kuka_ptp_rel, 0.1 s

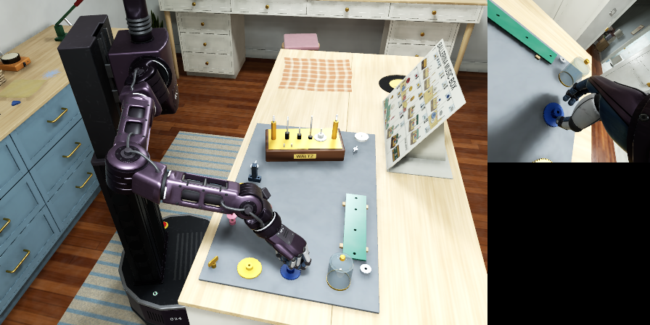R joints 106 96 -120 89 70 -42 30, 414 -573 934, 0 1 -100, 89 -45 0, 30, tips 13 18 104, 20 60 105, 6 61 106, -8 34 55, -18 32 50. Torso joints 683. Base. Camera 302 -1131 1704, 2 77 -64, 100 -6 -5

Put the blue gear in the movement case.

PTP_REL {A1 -0.82, A2 -0.49, A3 -0.82, A4 -0.39, A5 -0.32, A6 1.54, A7 0.89}
GRIP(30.2)
